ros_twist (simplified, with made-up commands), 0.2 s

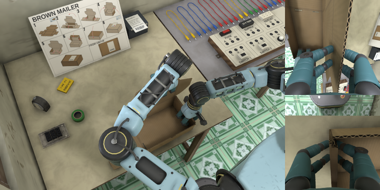R 405 -37 27, 1 6 -100, 6 100 6, 4, tips 18 -11 128, 19 9 128, -19 9 127, -19 -10 128. L 506 61 244, 28 0 -96, 96 0 28, 0, tips 18 10 128, 19 -4 127, -19 -5 127, -19 8 128. Base. Camera 94 435 1098, 42 -30 -86, -53 -85 3

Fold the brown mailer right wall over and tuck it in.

right_twist: {linear: {x: 0.001, y: 0.000, z: -0.009}, angular: {x: 0.00, y: 0.00, z: 0.00}}
right_gripper: {position: 0.000}
right_thumb: {thumb_x: 0.000, thumb_y: 0.000, thumb_z: 0.000}
right_index: {index_x: 0.000, index_y: 0.005, index_z: 0.003}
right_middle: {middle_x: 0.000, middle_y: 0.000, middle_z: 0.000}
right_ring: {ring_x: 0.000, ring_y: 0.000, ring_z: 0.000}
left_twist: {linear: {x: 0.001, y: -0.001, z: -0.002}, angular: {x: 0.00, y: 0.00, z: 0.00}}
left_gripper: {position: 0.000}
left_thumb: {thumb_x: 0.000, thumb_y: 0.000, thumb_z: 0.000}
left_index: {index_x: 0.000, index_y: 0.000, index_z: 0.000}
left_middle: {middle_x: 0.000, middle_y: 0.000, middle_z: 0.000}
left_ring: {ring_x: 0.000, ring_y: 0.003, ring_z: 0.005}
cmd_vel: {linear: {x: 0.000, y: 0.000}, angular: {z: 0.00}}
